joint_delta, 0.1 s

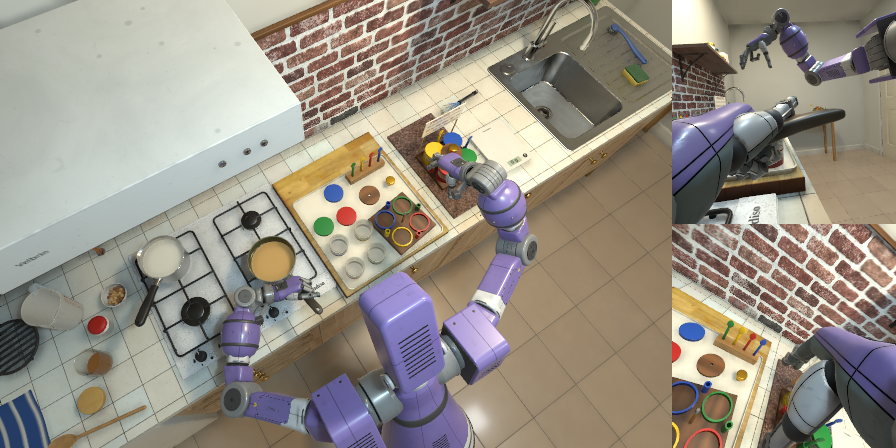R joints 101 68 -26 102 71 -105 24, 480 -397 328, 7 -1 -100, 99 -8 7, 96, tips 15 -12 123, 24 101 126, 6 107 125, -10 40 66. L joints 75 49 -56 88 142 -76 -55, 411 95 87, -50 -55 -67, -18 82 -54, 0, tips 65 -96 80, 22 -44 68, 5 -41 64, -12 -48 65. Torso joints 438. Base. Camera 114 193 1411, 34 -20 -92, -51 -86 1

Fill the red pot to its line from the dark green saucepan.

R499502501502502500501500t500500500i500504499m500500500r500500499 L534511493525492498535500t499500500i500500496m500498495r500500497 B500500500
